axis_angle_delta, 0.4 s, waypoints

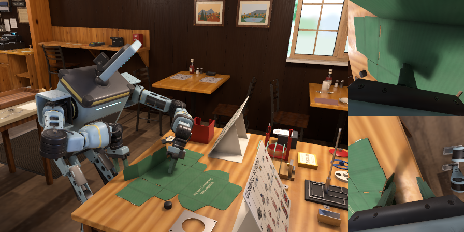R 399 -140 34, 23 0 -97, -97 0 -23, 56. L 577 20 15, 1 -52 -85, 1 85 -52, 0. Base. Camera 1292 -989 759, -54 77 -34, 82 57 1

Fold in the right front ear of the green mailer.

right position: 5.8 -0.1 -0.6; rotation: 0.07 -1.00 -0.01 5.8
left position: -0.2 0.0 -1.7; rotation: 0.97 -0.03 0.24 1.3
